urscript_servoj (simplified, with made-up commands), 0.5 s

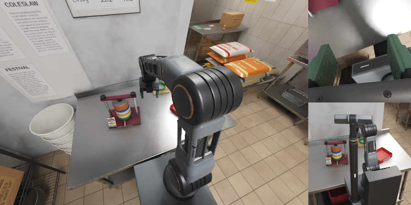R joints -3 7 107 0 66 18, 457 23 301, 0 0 -100, -24 -97 0, 71. Torso joints 581. Base. Head -18 48. Camera 15 142 747, 63 -21 -75, -31 -95 0
servoj([-0.0603, 0.1234, 1.8608, -0.0035, 1.1584, 0.3089])
rq_move(63)
set_torso([0.581])
set_base([0.000, 0.000, 0.0000])
set_head([-0.3166, 0.8434])

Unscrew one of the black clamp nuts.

servoj([-0.1501, 0.2680, 1.6554, 0.0021, 1.2193, 0.7604])
rq_move(124)
set_base([0.000, 0.000, 0.0004])
